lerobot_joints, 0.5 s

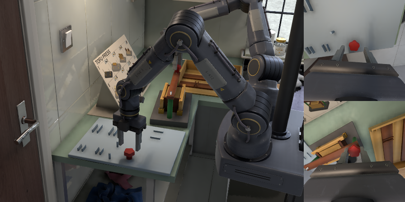R joints 47 32 53 95 -48 72 -151, 467 -324 979, 1 0 -100, -16 -99 0, 35. L joints 1 37 -2 104 -29 42 101, 460 231 872, 0 0 -100, -99 14 0, 61. Torso joints 525. Base. Camera 1 1231 1598, 32 -84 -45, -93 -37 3
{"right_j1.pos": 47.5, "right_j2.pos": 32.4, "right_j3.pos": 52.9, "right_j4.pos": 95.0, "right_j5.pos": -48.5, "right_j6.pos": 71.7, "right_j7.pos": -151.2, "right_grip.pos": 32, "left_j1.pos": 1.2, "left_j2.pos": 36.7, "left_j3.pos": -2.3, "left_j4.pos": 104.2, "left_j5.pos": -29.0, "left_j6.pos": 41.8, "left_j7.pos": 101.2, "left_grip.pos": 55, "t1.pos": 525.1, "forward.pos": 0.0, "left.pos": 0.0, "turn_left.pos": 0.0}

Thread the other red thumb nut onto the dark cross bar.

{"right_j1.pos": 47.4, "right_j2.pos": 32.5, "right_j3.pos": 52.8, "right_j4.pos": 95.2, "right_j5.pos": -48.6, "right_j6.pos": 71.6, "right_j7.pos": -151.0, "right_grip.pos": 29, "left_j1.pos": 1.3, "left_j2.pos": 38.5, "left_j3.pos": -2.9, "left_j4.pos": 104.1, "left_j5.pos": -29.4, "left_j6.pos": 40.0, "left_j7.pos": 101.6, "left_grip.pos": 55, "t1.pos": 524.8, "forward.pos": -0.1, "left.pos": 0.2, "turn_left.pos": 0.0}
